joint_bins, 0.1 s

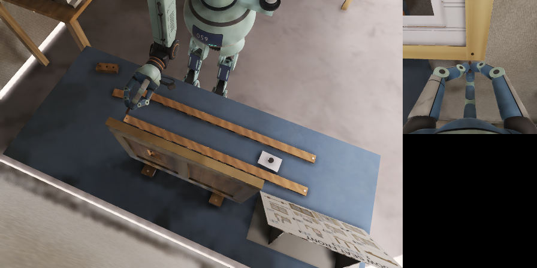R joints 10 43 129 -8 -86 31, 584 -67 307, 100 -2 -5, 3 -49 87, 2, tips 0 -9 146, 8 4 146, -7 5 146. Torso joints 300. Base. Camera 874 277 1026, -36 -12 -92, -39 92 3

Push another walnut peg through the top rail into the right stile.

127 129 123 129 131 129 5 128 128 128 128 128 128 128 128 128 128 128 128 128
